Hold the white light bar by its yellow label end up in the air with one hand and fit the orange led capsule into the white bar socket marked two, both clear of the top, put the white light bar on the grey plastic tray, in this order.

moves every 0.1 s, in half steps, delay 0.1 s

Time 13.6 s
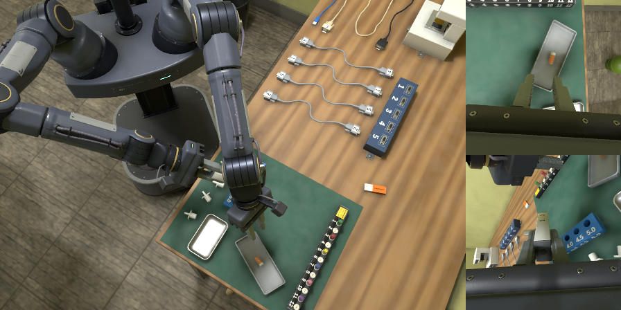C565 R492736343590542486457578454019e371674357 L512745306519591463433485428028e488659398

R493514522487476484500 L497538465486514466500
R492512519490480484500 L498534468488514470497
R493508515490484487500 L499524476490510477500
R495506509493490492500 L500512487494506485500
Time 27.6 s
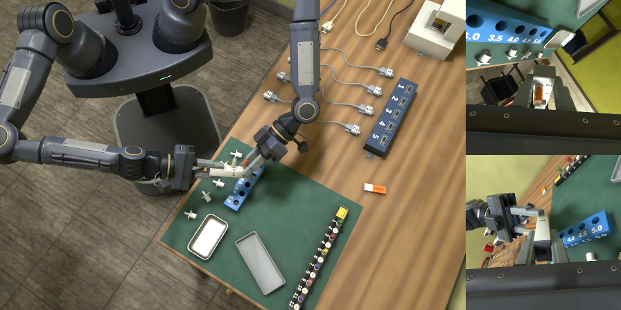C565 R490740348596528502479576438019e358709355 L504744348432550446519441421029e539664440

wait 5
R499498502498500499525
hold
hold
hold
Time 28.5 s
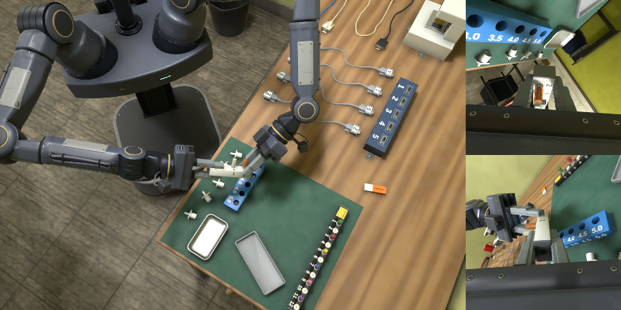C565 R490740348596527502480576438022e357709355 L504744348432550446519441422029e539664440

hold
hold
R489496501
R469490501
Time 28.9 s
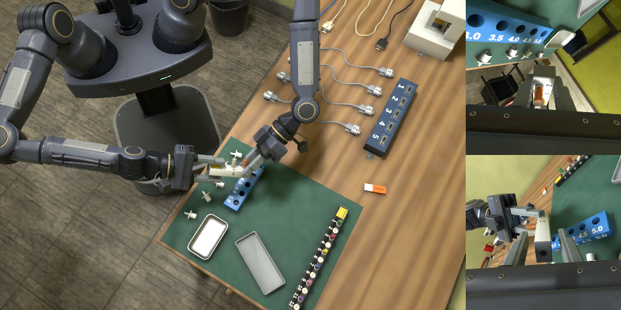C565 R490740348596527502480576438044e357709355 L504744348432550447519441421029e539664440

R440482501
R418476501
R415474501 L498498496500496500500
R428478501 L500500490503490502500
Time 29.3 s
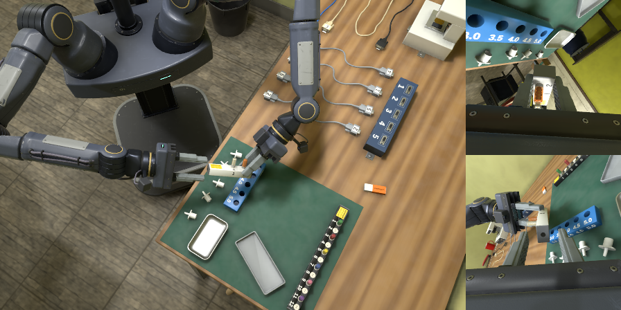C565 R477736347596527501480576438044e346708358 L504744348432550446519441421029e539664440

R455486502 L501504483506480505500
R483494502 L501506476509472507500
L502506468511468509500
L503506467511468509500
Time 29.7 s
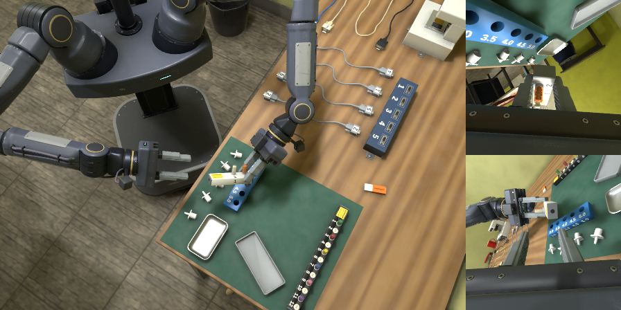C565 R469734348596527502480576438044e336707362 L504745343439550439534447423029e539664439

L502506468511468509500
L504504470511466509500
R499498502 L504506470511466509500
L504508470511466509500
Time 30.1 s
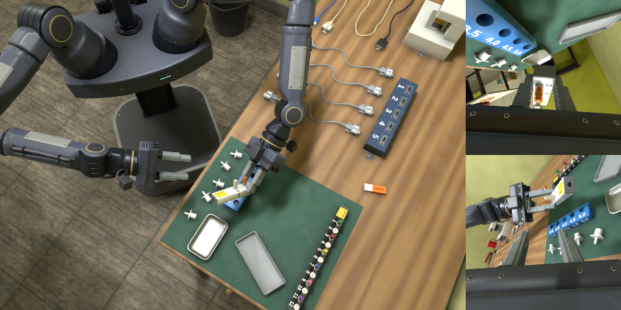C565 R469734347596527502480576438044e336707362 L505747336452553429556456430029e538664437

L504506470511468509500
L504506470511466509500
L504506470511466509500
L502508471511466509500
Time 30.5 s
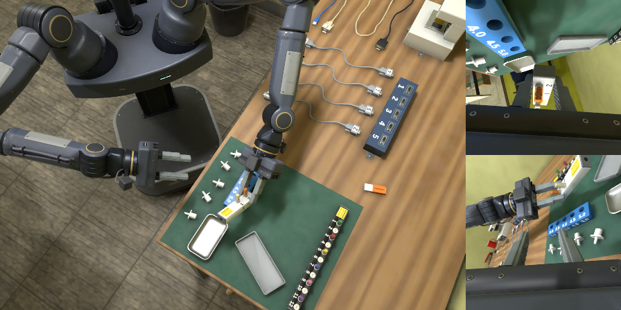C565 R469734347596527502480576438044e336707362 L506749329467556424575466443029e537666434

L504508472511468509500
L505506474511468509500
L504506472511468509500
L502506471511466509500
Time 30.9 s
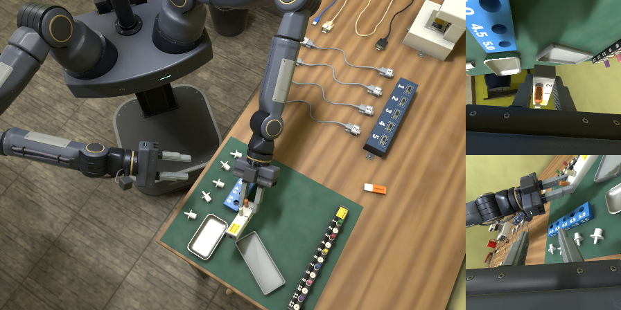C565 R469734347596527502480576438044e336707362 L507751323482561423589477461029e536669430

L504508472509466507500
L504508472509468507500
L504508475511468509500
L503506474511468509500
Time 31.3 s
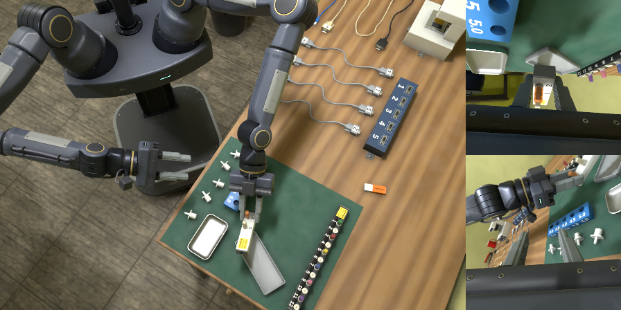C565 R469734347596527502480576438044e336707362 L508753316497567426597485482029e534673424

L503506474511468509500
L504506475511466509500
L503508477511466509500
L503508474511466509500
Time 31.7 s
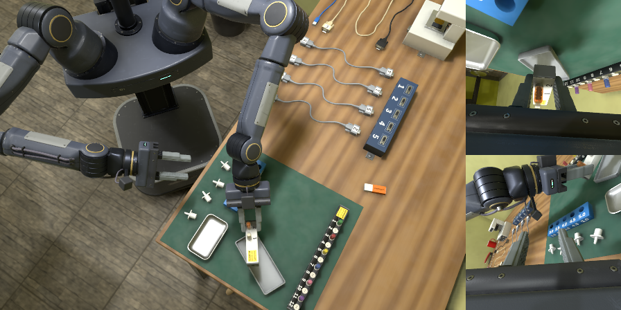C565 R469734347596527502480576438044e336707362 L509755310510574433600493506029e528675416

L501506476511468509500
L503506477509468507500
L503506477509468507500
L501508476511468509500
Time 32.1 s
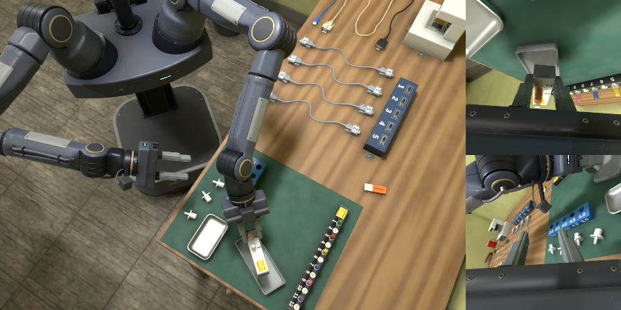C565 R469734347596527502480576438044e336707362 L510757304520580443595498530029e521678408

L501506480509472507500
L501504486506478505500
L501500493505486504500
L500498497
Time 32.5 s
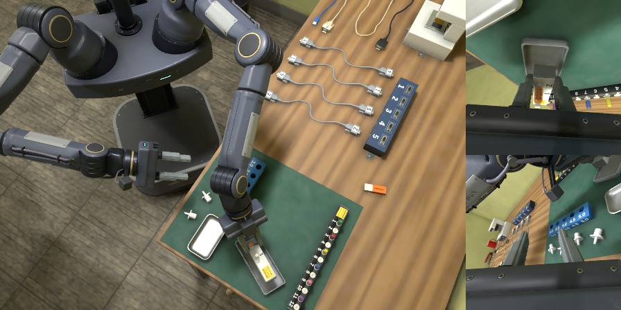C565 R469734347596527502480576438044e336707362 L510759300526585453588500548029e513684400

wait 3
L500498503
hold
L502498504
hold
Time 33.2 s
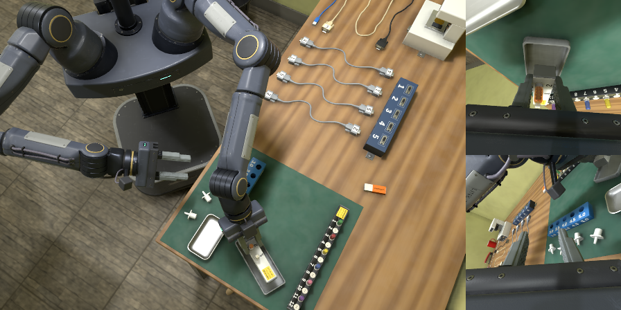C565 R469734347596527502480576438044e336707362 L510759300526585454587500549029e512684399

hold
hold
L499510502
L499522502
L499526502498498499500
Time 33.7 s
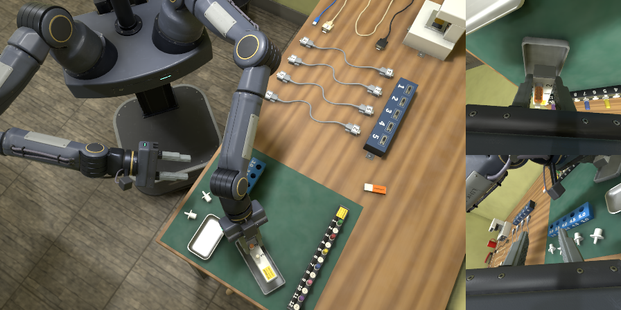C565 R469734347596527502480576438044e336707362 L510760300526585454587500549029e512685399

L500524503
L499518502
L500512503
L500504503
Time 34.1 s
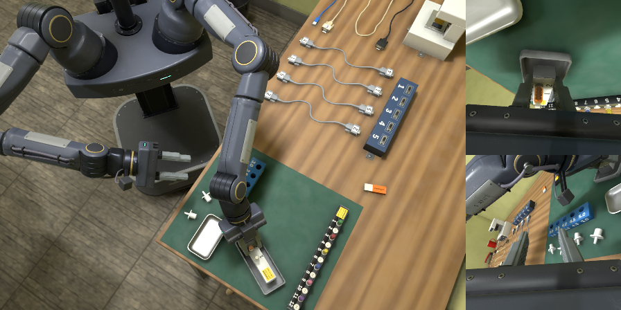C565 R469734347596527502480576438044e336707362 L510766300527585454587500550029e512688398

hold
hold
L499500502500500500510
L499500502500500500506
hold
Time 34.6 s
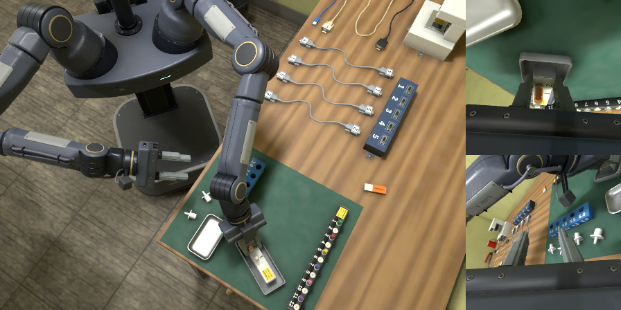C565 R469734347596527502480576438044e336707362 L510766300526585454587500550029e512688398

hold
L500490503
L498480506
L496462512
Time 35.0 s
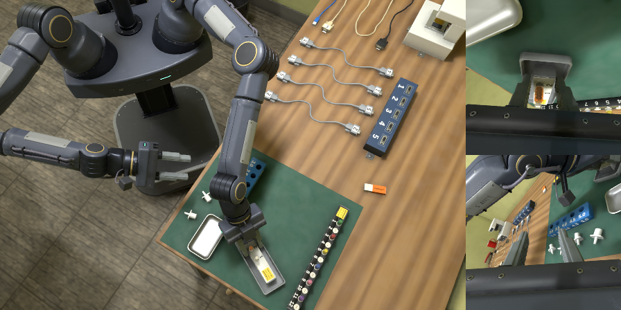C565 R469734347596527502480576438044e336707362 L510766300527585454587500550035e512688398

L492444517
L489424520500500500514
L487410523
L489416524500500500525
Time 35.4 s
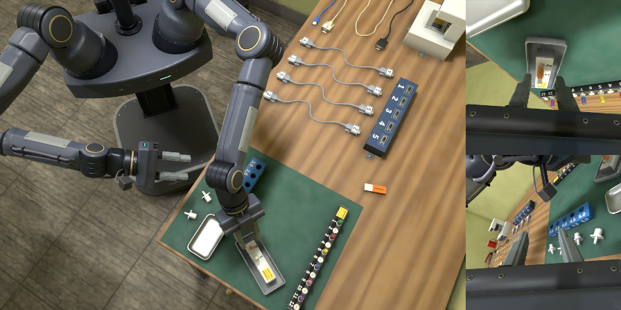C565 R469734347596527502480576438044e336707362 L508752303526585454587500550035e514679402

L489432520
L493456512
hold
L500498503
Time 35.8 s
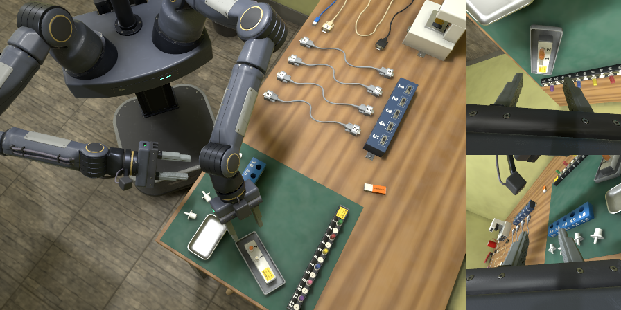C565 R469734347596527502480576438044e336707362 L506740306526585454587500550060e515670406

hold
L500498503
hold
hold
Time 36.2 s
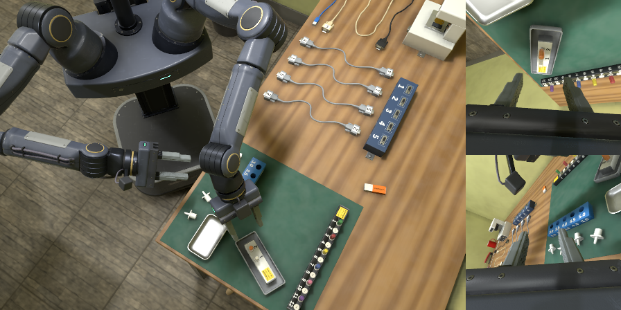C565 R469734347596527502480576438044e336707362 L506740307526585454587500550060e515670406

hold
hold
hold
hold
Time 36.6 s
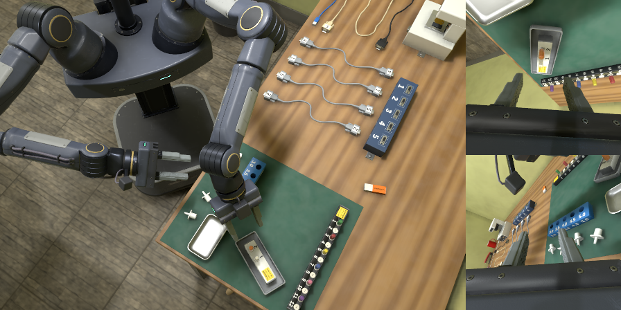C565 R469734347596527502480576438044e336707362 L506740307526585454587500550060e515670406

done
